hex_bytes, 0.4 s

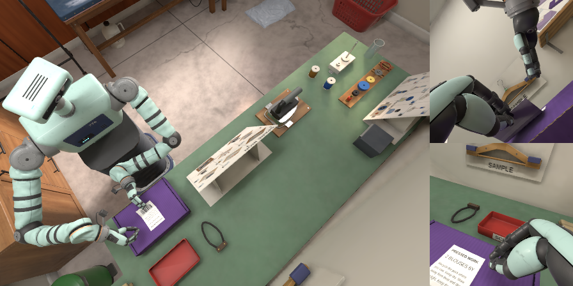R -372 952 -13, 44 82 37, 65 0 -76, 0, tips 12 34 104, 17 42 105, 3 40 104. L -367 984 85, 58 50 -64, -35 87 35, 0, tips 12 -34 104, 18 -41 105, 3 -43 105. Base. Camera 1078, -4 93 36, 100 5 0

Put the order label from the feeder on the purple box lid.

9E8869ACD7FA80681CFE88008008008008008008008008007FB7FF801800800800FFF800800800800800800800800800800800800
